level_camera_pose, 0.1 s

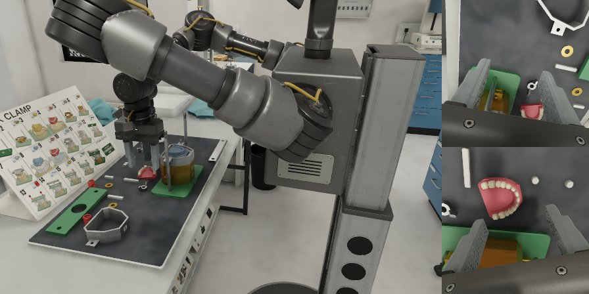R -237 475 961, 1 100 0, -11 0 99, 68. L -199 399 739, 0 100 1, -97 0 23, 57. Base. Camera 1386, 0 43 90, 100 0 0
R441619490501600500489500599068 L450600435500600501403500523057 B500500500

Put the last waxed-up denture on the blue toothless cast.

R439622486500600500489500599068 L439602422500600500403500523057
